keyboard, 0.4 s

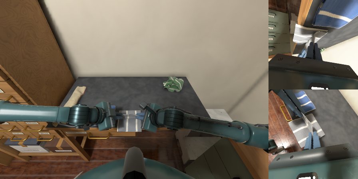R 22 462 313, -53 68 51, 31 -41 86, 4. L -71 459 312, 55 70 45, -28 -36 89, 3. Base. Head 0 42. Camera 1379, 0 67 74, 100 0 0

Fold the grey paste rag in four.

R> f1 s1 z2 L> s1 i1
